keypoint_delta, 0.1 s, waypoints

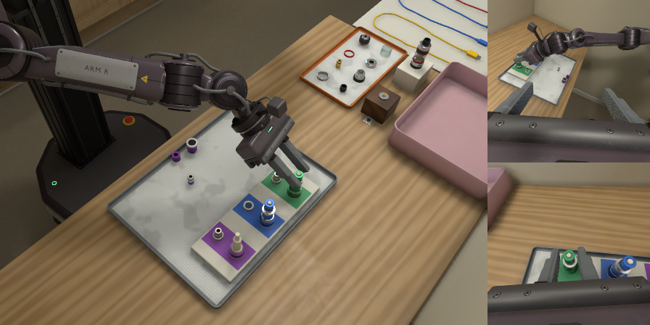R 126 701 479, 66 64 -39, -51 0 -86, 28. L 86 473 822, -47 45 -76, -88 -21 42, 110. Camera 790, 3 81 58, 100 -4 0

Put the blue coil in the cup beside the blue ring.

R480490510 L500500500500500499500500499
